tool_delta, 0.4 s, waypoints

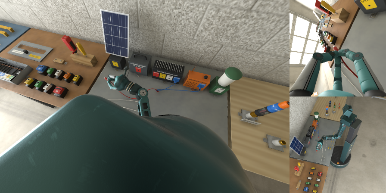R -228 581 400, -81 38 44, 32 92 -21, 0, tips 0 -5 150, 8 5 152, -9 5 151. Base. Head 41 64. Camera 720, 0 90 44, 100 0 0

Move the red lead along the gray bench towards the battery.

R529562505487530513500t500504498i488493493m511493493 B500500500
